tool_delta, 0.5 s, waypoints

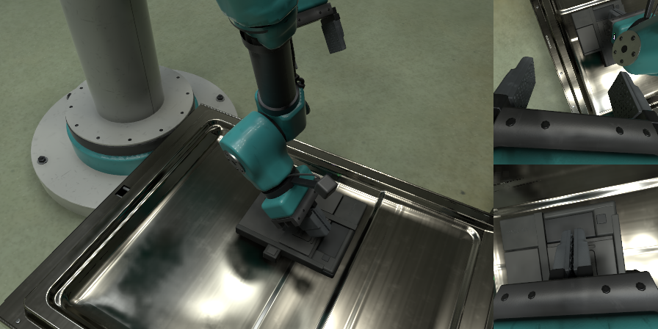R 117 641 437, 60 72 -34, -50 1 -87, 2. L 109 437 654, 34 78 -53, -84 0 -54, 94. Camera 681, -1 74 67, 100 1 0

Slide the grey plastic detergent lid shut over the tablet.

R505500503500500500504 L500500500
